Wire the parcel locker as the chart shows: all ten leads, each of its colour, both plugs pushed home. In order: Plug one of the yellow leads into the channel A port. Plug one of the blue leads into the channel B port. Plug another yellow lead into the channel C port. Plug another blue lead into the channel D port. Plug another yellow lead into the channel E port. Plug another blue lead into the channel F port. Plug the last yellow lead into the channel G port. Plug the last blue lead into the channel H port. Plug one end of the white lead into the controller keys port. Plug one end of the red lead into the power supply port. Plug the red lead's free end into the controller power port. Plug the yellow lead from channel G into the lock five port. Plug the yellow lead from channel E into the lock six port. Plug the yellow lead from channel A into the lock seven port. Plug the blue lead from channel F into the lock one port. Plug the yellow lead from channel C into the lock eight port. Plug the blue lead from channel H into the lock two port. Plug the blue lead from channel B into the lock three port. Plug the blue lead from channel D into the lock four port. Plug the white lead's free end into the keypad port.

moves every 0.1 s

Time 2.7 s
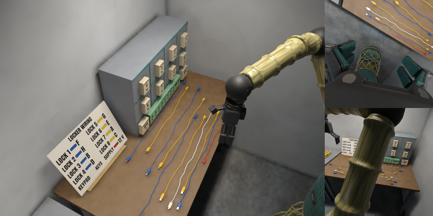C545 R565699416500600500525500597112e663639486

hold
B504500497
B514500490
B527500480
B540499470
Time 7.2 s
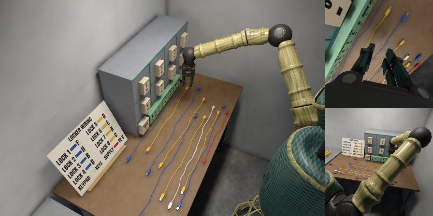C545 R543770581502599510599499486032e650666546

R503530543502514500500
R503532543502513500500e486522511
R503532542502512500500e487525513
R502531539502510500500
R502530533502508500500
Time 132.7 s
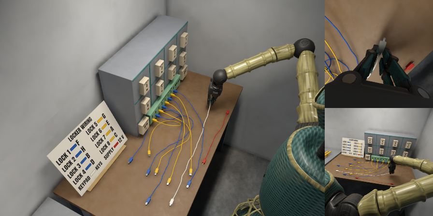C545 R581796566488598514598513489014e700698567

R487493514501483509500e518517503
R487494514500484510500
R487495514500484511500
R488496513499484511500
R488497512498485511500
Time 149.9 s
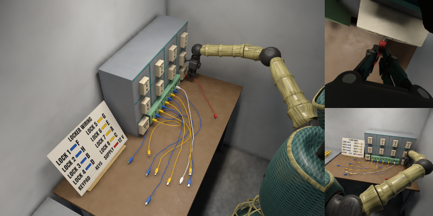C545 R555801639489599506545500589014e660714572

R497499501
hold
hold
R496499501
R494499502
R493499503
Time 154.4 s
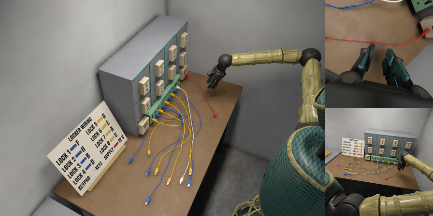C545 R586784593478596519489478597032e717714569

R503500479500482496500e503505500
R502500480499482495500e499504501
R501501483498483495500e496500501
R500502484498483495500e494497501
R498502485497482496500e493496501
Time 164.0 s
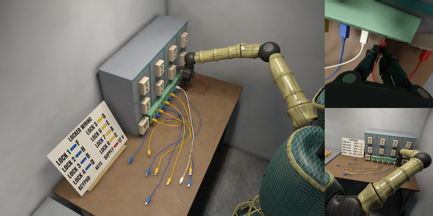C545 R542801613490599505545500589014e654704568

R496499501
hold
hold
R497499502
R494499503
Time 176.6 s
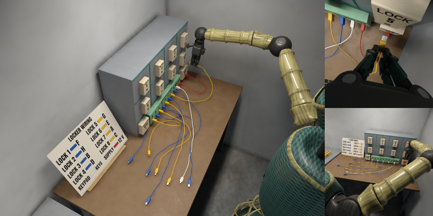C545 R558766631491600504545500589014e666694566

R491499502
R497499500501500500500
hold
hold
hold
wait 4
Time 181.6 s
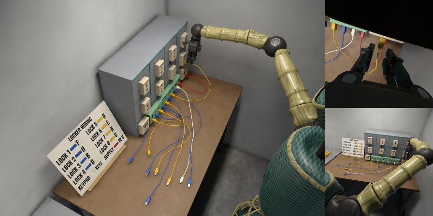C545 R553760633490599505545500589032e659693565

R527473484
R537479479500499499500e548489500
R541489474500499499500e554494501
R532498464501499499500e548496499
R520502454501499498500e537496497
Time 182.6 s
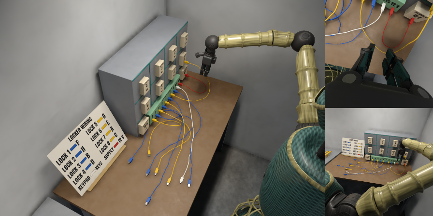C545 R571757589494599512540491591032e692683562

R492509448501495497500e492488494
R489509447502494497500e488488494
R489508447502493498500e485488494
R488508448501492498500e482487493
R487509449500491497500e478487493
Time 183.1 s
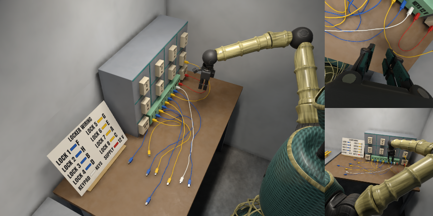C545 R565762561497599515527486595032e685676558

R485510449500490497500e475489493
R484510449499489498500e474490493
R484509450499488498500e473492494
R483509451498487499500e471493494
R481510452497487499500e470495493
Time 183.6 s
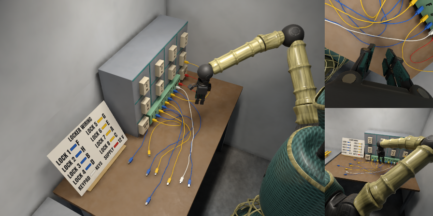C545 R556767533498599514505486599032e669670554

R480510453497486499500e469497493
R480510453497485500500e469500494
R479509454497484500500e469501495
R479510455496483500500e468503495
R479511455496483500500e468505494
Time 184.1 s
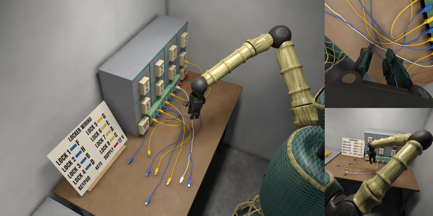C545 R545773508496600508475491597032e651669550

R479510456496484501500e469507494
R478509457495484501500e469508494
R478510458495483501500e468508494
R479511458496483502500e468510493
R479511457496483502500e468511492
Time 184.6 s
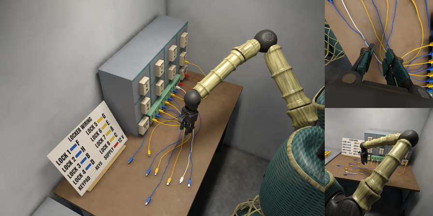C545 R534778484494600499447497585032e633673545

R479510458496483502500e467512490
R478510457497483502500e466512489
R479511457497483502500e465513487
R480512456497483501500e465514486
R480513455497484501500e464515484
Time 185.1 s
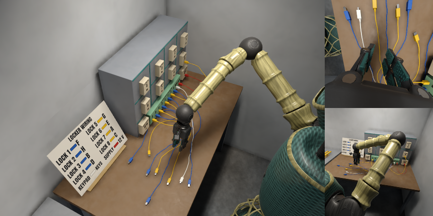C545 R523784461493599492423500563032e614679538

R480514454498484502500e464515481
R481515455498485502500e464515479
R484516458499487501500e466514478
R486518463499489501500e470514480
R490519470499491501500e475514483
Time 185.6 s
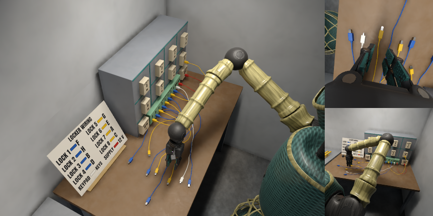C545 R515794438495599489409500542032e595687526

R493519478499494501500e481513487
R496516485500497500500e486510491
R498513490500498500500
R499507495
hold
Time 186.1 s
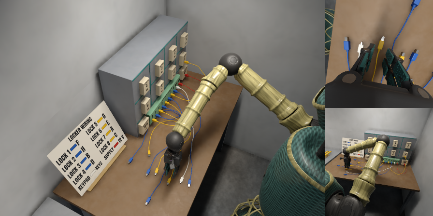C545 R513800432495599488407500537032e588692521

hold
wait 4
R500500501
hold
hold
hold
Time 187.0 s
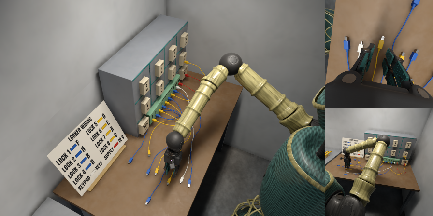C545 R513800432495599488407500538032e588692521

R500510500
R500520500
R500521500
R500516501e496510501
R500512501
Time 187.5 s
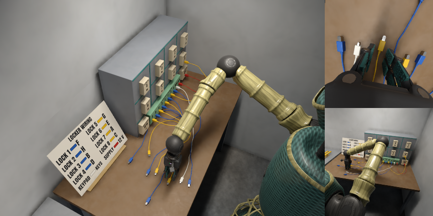C545 R513809432495599488407500537032e585695520

R500510501
R500506500
R500503499
hold
hold
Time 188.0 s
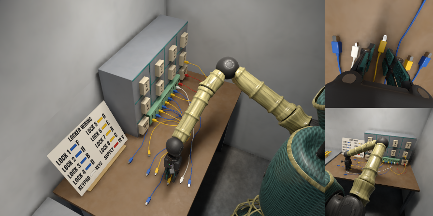C545 R513812432495599488407500538032e584697520

R500500500500500500468
hold
hold
hold
hold
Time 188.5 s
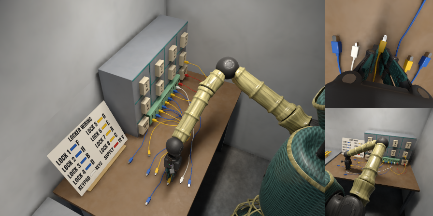C545 R513812432495599488407500538014e585697520

hold
R500485501
R502469505501502502500e513481504
R507463517502505504500e524472510
R511467530503507506500e532468515
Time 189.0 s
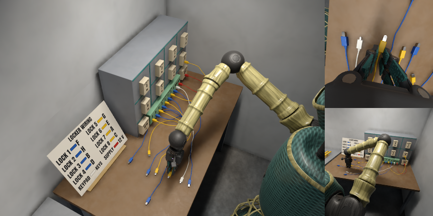C545 R515800438490599491409495542014e590689522

R513474540504510508500e537468517
R515481544506511509500e538469515
R515485544507512509500e536471511
R515487543507513509500e533471506
R514489542508513509500e530473503
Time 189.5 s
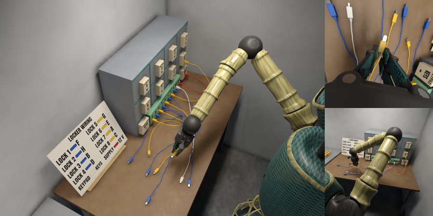C545 R523790462472596505424474559014e611673530

R514490541509513509500e526476500
R513491539510513509500e522479498
R513491538510513509500e519481496
R513491537510513508500e516483495
R512491536511514507500e511486494
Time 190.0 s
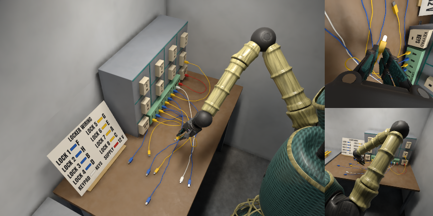C545 R530785483460587529446452569014e624662530

R512493536511514507500e507488493
R512493536512514507500e504489492
R512492535512514506500e501491491
R512493535512513505500e499492490
R512493535513513504500e495493489
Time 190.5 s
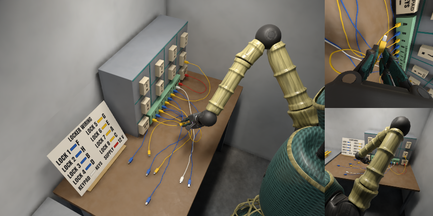C545 R537781503461573556471433568014e627657527

R511493534513514504500e492494488
R511493535513514504500e490495487
R511493536514514503500e489497488
R511492535514514502500e487498488
R511493535513514502500e486499488
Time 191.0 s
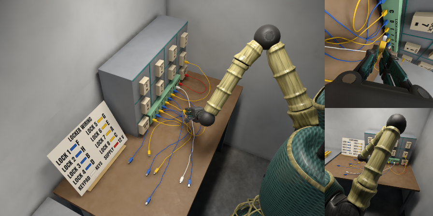C545 R543777523474555580492417555014e624654522

R511493536513514501500e485501489
R511493537514514500500e484503490
R510493538514514499500e483505491
R509493539514514499500e482506492
R508492539513514499500e483508494
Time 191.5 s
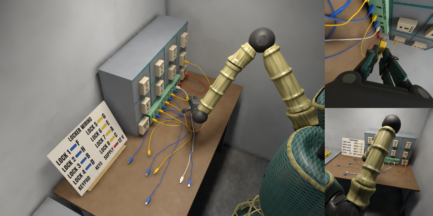C545 R549773544497533594504406533014e617656518

R507493541513514498500e483510496
R505494544513513497500e482513498
R502494545512513496500e481515500
R494495545511512496500e477520501
R486496545511511496500e474525500
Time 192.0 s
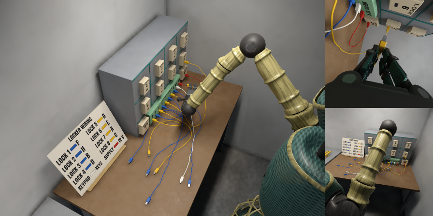C545 R549770569521512597504401511014e608663518

R480499542510510496500e473528500
R477500536508508497500e474528501
R477500528505505497500e479524500
R477500520503503498500e483520499
R481500513e488514499
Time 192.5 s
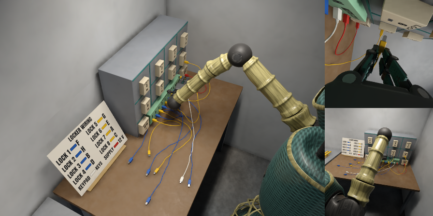C545 R537769586534500594500400500014e596677518

R485500507e492509499
R491500503
hold
hold
hold
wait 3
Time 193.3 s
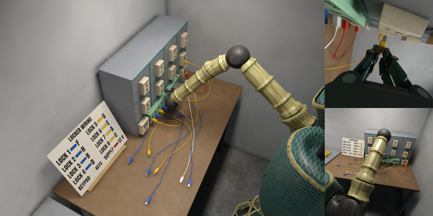C545 R534769587533500594500400500014e594679518

hold
hold
R495500501
R490500503
R489500504501501500500
R492499504
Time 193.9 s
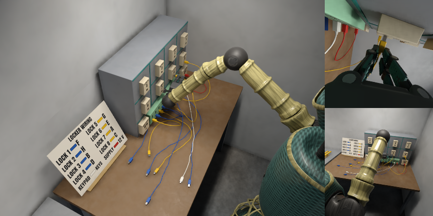C545 R530770589534499594500400499014e592681517

R496499502
hold
R499500500500499500500
hold
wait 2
R496500502
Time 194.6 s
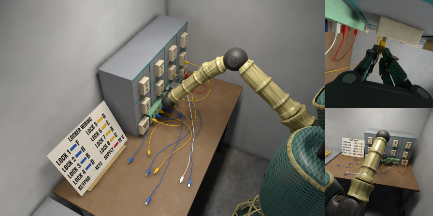C545 R530769589534499594500400499014e591682517

R493500503
R492500504e498505502
R491500504e498505502
R492500504e499503501
hold
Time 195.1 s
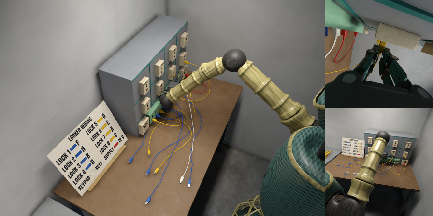C545 R528769590535499594500400499014e590684517

R495500503
hold
R495500502
R497500500
R500500499
R501500499
hold
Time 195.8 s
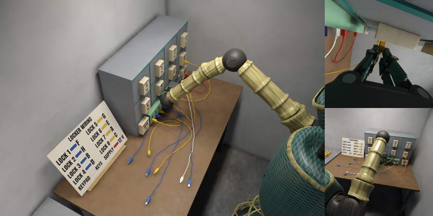C545 R528769590534499594500400499014e590683517

hold
R500500498500500500518
hold
hold
hold
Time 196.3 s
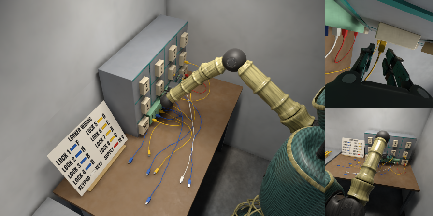C545 R528770590534499594500400499032e590683517

R500499500
hold
hold
R498498489
R497497477499499500500
R504495466498498500500e505484493
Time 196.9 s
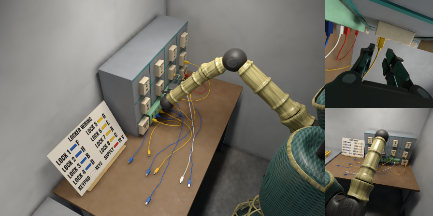C545 R528769583533500594500400500032e590681515

R516494462495498502500e515476497
R529494465491496504500e529466502
R536495468488493505500e540462508
R532497467486492505500e543465511
R523500465485491505500e540472511
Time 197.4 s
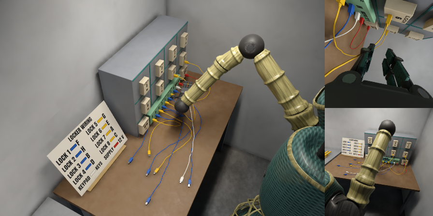C545 R543767564520521596506402520032e606664517

R512503463485491505500e535479510
R504504463485491504500e529485509
R498505464484490503500e526489510
R494505465484489502500e524492511
R493506466485488501500e522496512
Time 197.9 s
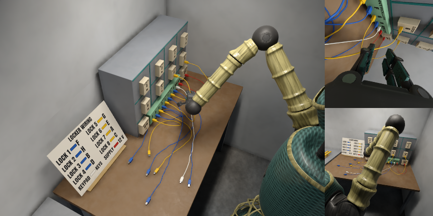C545 R543769544500548588504412548032e621655522

R491506467485488501500e521498513
R490506468485487501500e520500514
R489506470485487500500e519502515
R489506471486487499500e516505515
R488505471486486498500e515506515
